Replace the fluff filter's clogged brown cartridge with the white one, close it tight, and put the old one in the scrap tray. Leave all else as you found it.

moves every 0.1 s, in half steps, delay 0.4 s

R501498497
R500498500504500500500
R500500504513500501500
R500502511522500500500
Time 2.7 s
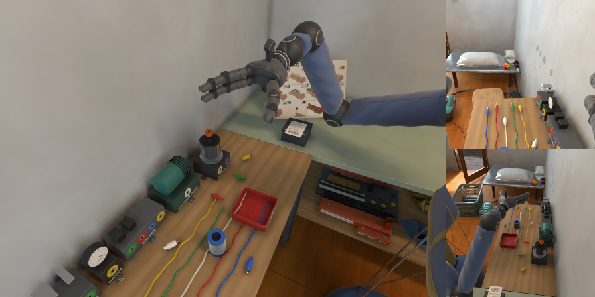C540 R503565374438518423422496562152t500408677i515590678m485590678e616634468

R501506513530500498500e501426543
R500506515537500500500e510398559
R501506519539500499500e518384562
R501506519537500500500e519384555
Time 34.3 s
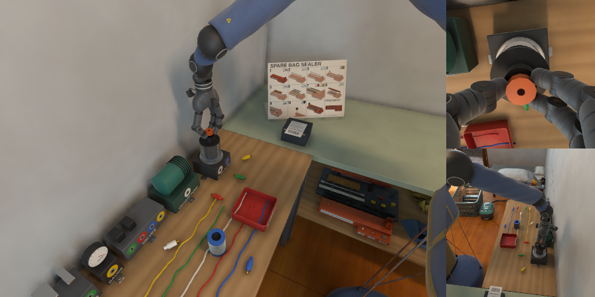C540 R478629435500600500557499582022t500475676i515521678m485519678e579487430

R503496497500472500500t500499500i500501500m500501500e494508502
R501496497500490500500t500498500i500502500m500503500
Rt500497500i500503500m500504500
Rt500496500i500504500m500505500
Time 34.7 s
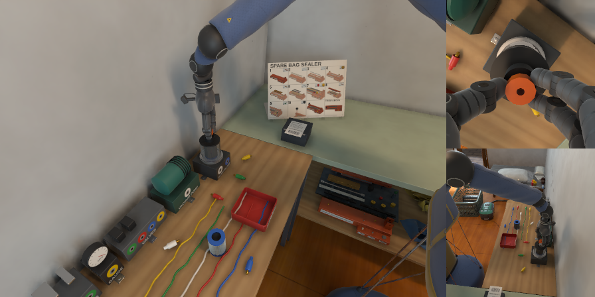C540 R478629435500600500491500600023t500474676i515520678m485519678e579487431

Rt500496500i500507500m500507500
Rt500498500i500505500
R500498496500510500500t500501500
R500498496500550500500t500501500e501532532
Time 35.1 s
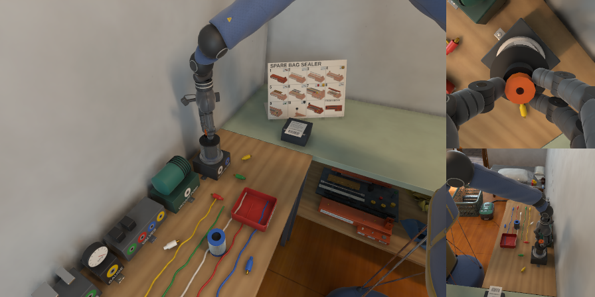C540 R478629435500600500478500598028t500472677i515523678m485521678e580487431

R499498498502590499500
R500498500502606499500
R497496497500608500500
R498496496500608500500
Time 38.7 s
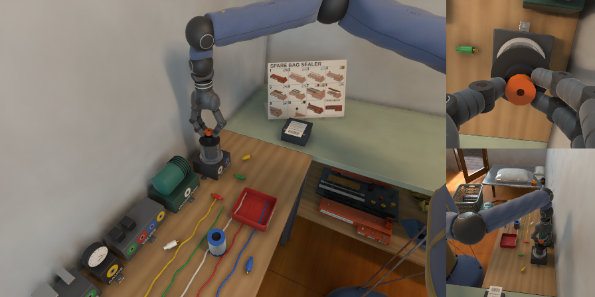C540 R478629435500600500410500544027t500472677i515522679m485522678e582530462

Rt500516494i500487495m500488495
Rm500489496
Ri500487496m500488496
hold
hold
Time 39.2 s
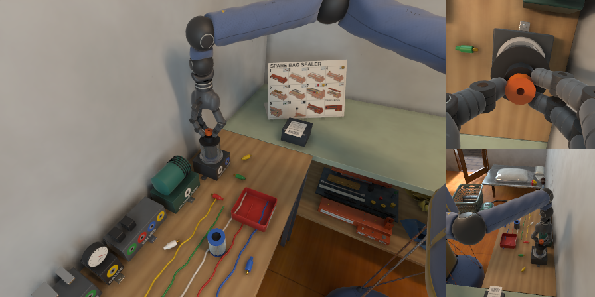C540 R478629436500600500410500543023t500474676i515521678m485519678e582530462

R502494499500472500500e495480489
R502494499500432500500
R503494501500408500500e496472486
R503494501500404500500
R503494503500404500500
R503494503500400500500e495472483
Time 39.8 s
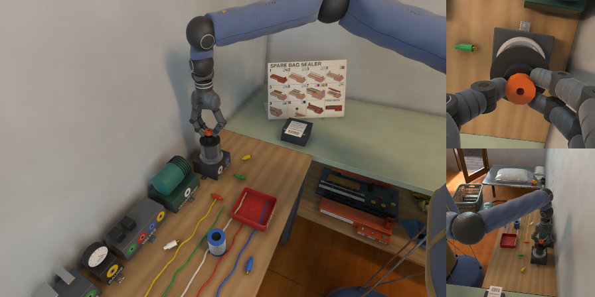C540 R478629436500600500407500536021t500475676i515520678m485518678e582528462

R503494503502398499500
R502496504502398499500i500485495
R502496504500396500500e491470478
R502494504500398500500
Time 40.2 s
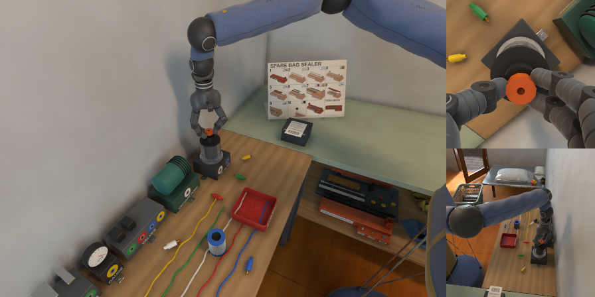C540 R478629436500600500405500468021t500475676i515521679m485518678e583522460

R502494504502398499500
R502496504502398499500e490470472
R500496504502398499500
R500496504503396501500
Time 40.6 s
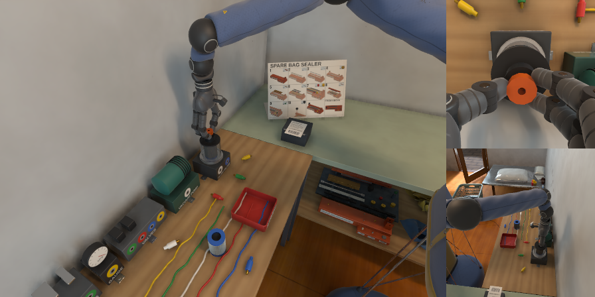C540 R478629436500600499454499411021t500476676i515521679m485519678e583514456

R502494504503394501500e491466469
R502496504503392501500
R502496504502392499500e490462461
R502494504500394500500
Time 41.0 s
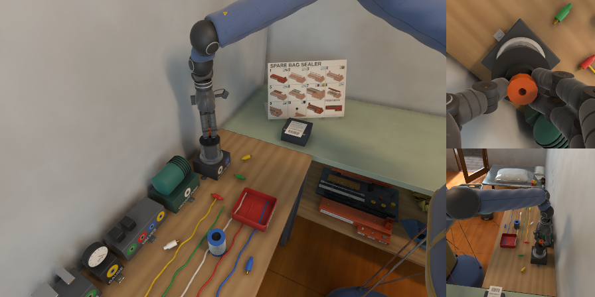C540 R478629436500600499529499404021t500477676i515521679m485520678e582507451

R501494502501396502500
R502496504501394502500e491466458
R501494502501392502500
R501494502501396502500
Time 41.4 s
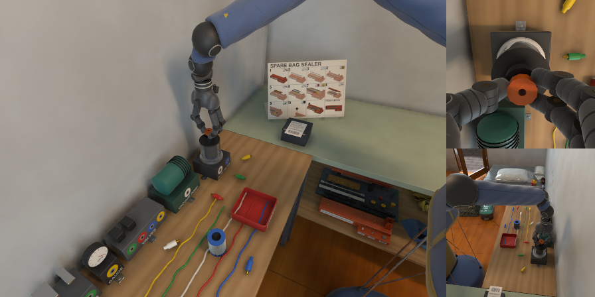C540 R478629435501600499589499454021t500477676i515521679m485520678e581499444

R501496502501402502500
R501494502501404502500e495490483
R501494502501402502500e497502499
R503496501501402502500e499506503
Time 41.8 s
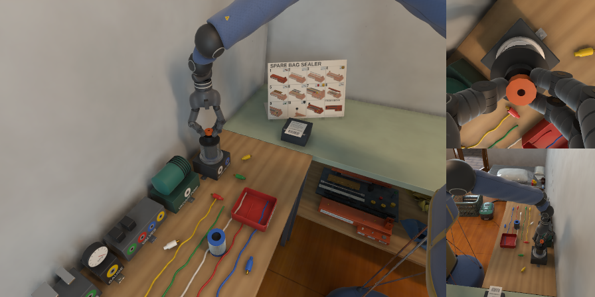C540 R478629435501600499595499532021t500476676i515520678m485519678e580491435

R503494501501402502500e498504501
R502494499500416500500e497508503
R502496499500448500500
R504496498500478500500t500515495i500488495m500491496e496514510
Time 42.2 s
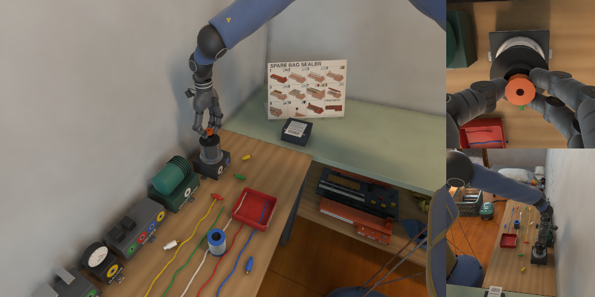C540 R478629435501600500549500587021t500474676i515519678m485517678e579487431

R503492497500492500500
R501490497e499514513
hold
hold
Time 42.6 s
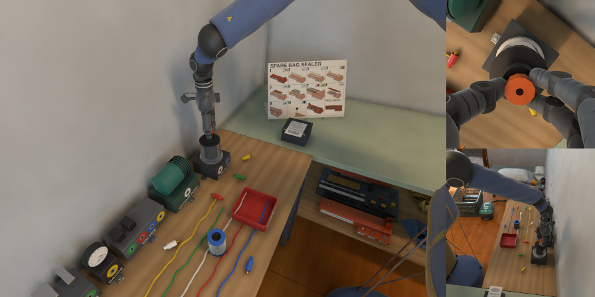C540 R478628436500600500493500600021t500474676i515519678m485516677e580487431

hold
hold
hold
hold
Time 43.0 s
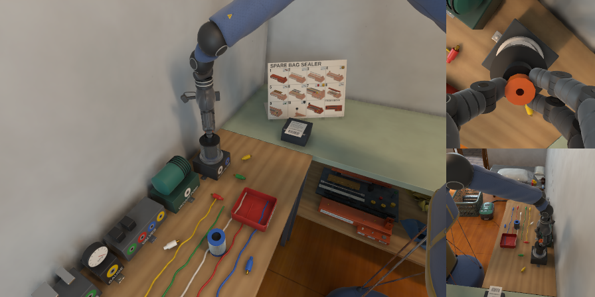C540 R478627436500600500490500599020t500475676i515519678m485517677e581488433

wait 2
R502478499e502506510
R508462508e513508525
R526468537e530520555
R545488566e541540582
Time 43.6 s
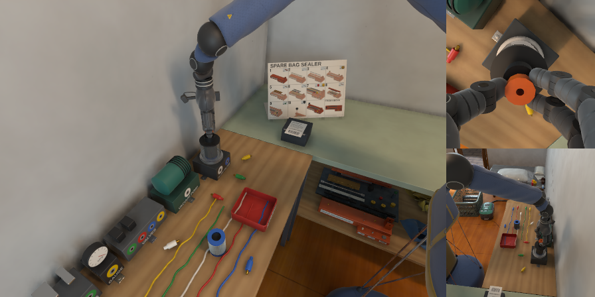C540 R478627435500600500490500599020t500475676i515519678m485517677e581488433

R552510582e543556592
R551532580e537552578
R542558565e522550556
R534574549e511568556
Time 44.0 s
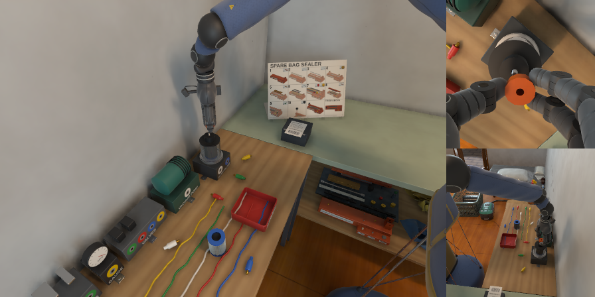C540 R481622439500600500490500599020t500475676i515519678m485517677e585488440

R531586541e507576553
R528590540
R524590531
R518588523
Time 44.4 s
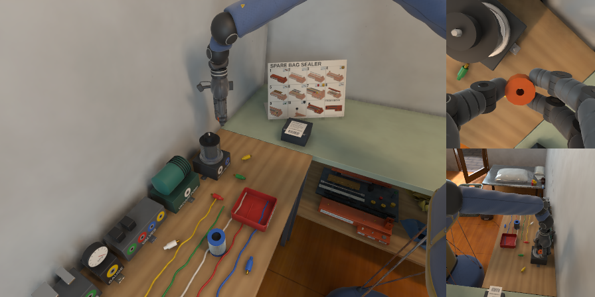C540 R491629456500600499490501599020t500475676i515519678m485517677e595498457

R512586512
R507582506e487574521
R503572501e493578525
R502558499e492564517
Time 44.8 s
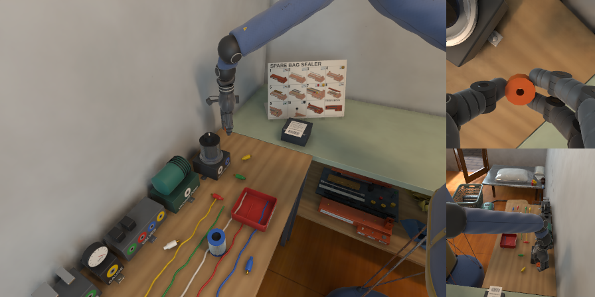C540 R497649466500600500490500599020t500475676i515519678m485517677e596512466

R502542499m500491497
R501526497t500511497i500490496m500494498
R501512497t500504499i500497499m500498499
R501508497t500499500i500501501m500501500
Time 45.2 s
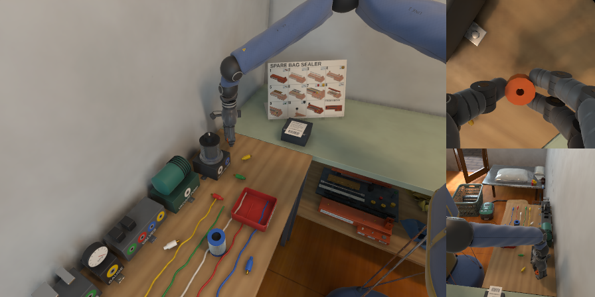C540 R498668468500600500490500599020t500475676i515519678m485517677e594526471

R501510497t500498500i500502501m500502500
Rt500496500i500504500m500503500
Rt500495500i500506500m500505500
R501508497t500485501i500519501m500519501
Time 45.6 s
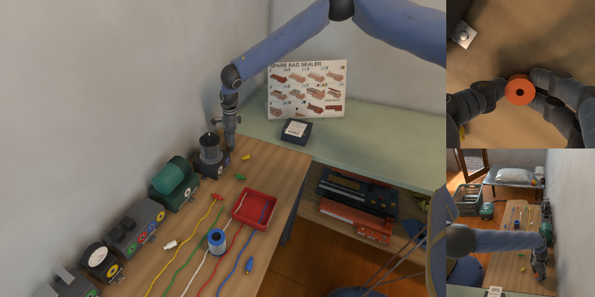C540 R499674468500600500490500599021t500475676i515519678m485518677e594531472

Rt500473501i500529501m500528501
Rt500461500i500537501m500536501
Rt500455497i500547498m500546498
Rt500462495i500549494m500550494
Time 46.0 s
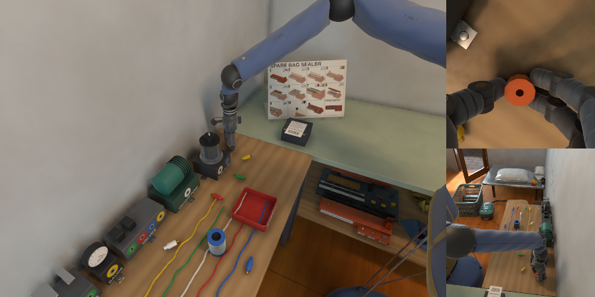C540 R499674468500600500490500599023t500473675i515520677m485519677e594531472

Rt500492500i500541493m500543493
Rt500509503i500525494m500527494
R501496497t500516504i500498503m500509499
R503478497t500518503i500480507m500483506
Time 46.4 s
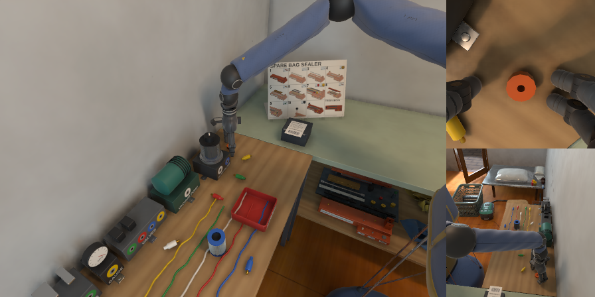C540 R498674468500600501490499599091t500436675i515550677m485549677e593531472

R506458493503502501500t500521502i500472507m500471508
R512440473504506509500t500522500i500472504m500467506
R525430450503510518500t500519500i500479502m500475503
R540434431503512527500t500484500i500501500m500498500
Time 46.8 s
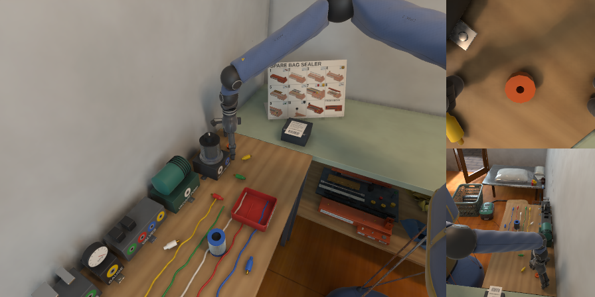C540 R498675468500600499490501599143t500425675i515589671m485591671e593531472

R546446420504516531500t500479500
R540452416503518533500t500483499i500509499e583498543
R529456418503518533500t500497499e575524544
R513456429503518533500m500502500e555526533
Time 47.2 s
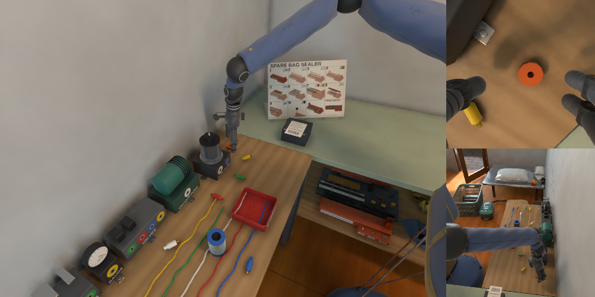C540 R501664463493600501494498600084t500451677i515557679m485558678e603524476

R498458440503516533500
R480454448503516533500
R466456456503516533500
R452458464503518533500
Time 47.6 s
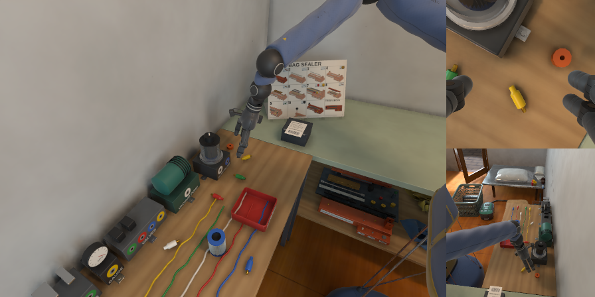C540 R509653446469595507508495600108t500433677i515564678m485563678e621522485

R442460470503518533500
R433476480504514531500e460516487
R427494492505512526500
R431516501503508516500
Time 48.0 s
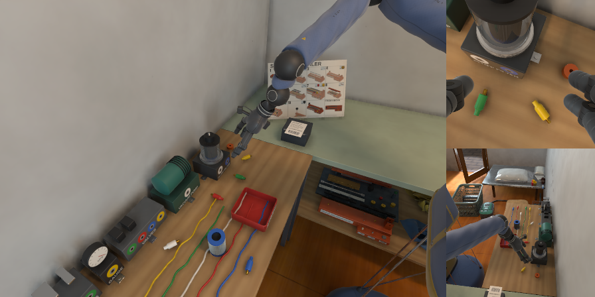C540 R505644435448584515522496598108t500434677i515565678m485564678e623523486

R443532509501504508500t500503500i500497500m500498500
R459534511t500506500i500495500m500495500
R473526509t500508500i500493500m500493500
R484514504t500510500i500488500m500488500
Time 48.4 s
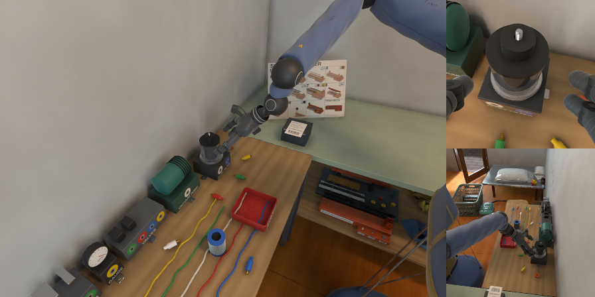C540 R490638432433571524534499594108t500434677i515565678m485564678e614525482

R494506500t500508500i500488500m500488500
R497502499t500506500i500488500m500488500
Rt500505500i500495500m500495500
Rt500505500i500499500m500499500
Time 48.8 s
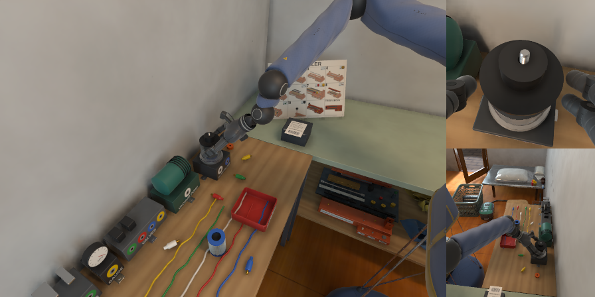C540 R480645434432568526536500593099t500439677i515561678m485560678e608532481

Rt500501500i500498500m500498500
R500496496t500508499i500492499m500492499
R500480496t500515498i500486498m500486498
R500458494t500520497i500483498m500483498e508476499
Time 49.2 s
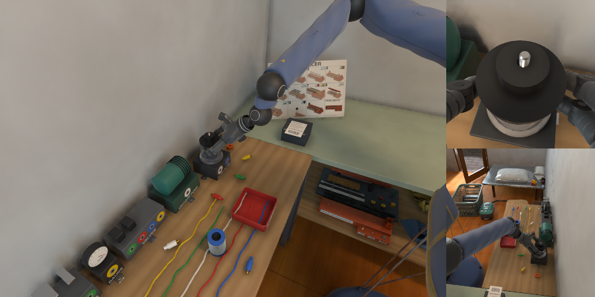C540 R479646435431568526535500594080t500447677i515549678m485549678e607533481

R500430494e514458496
R500408496t500520497i500481498m500481498e519448494
R502396495i500482498m500482498e526440494
R507396495t500519497i500483498
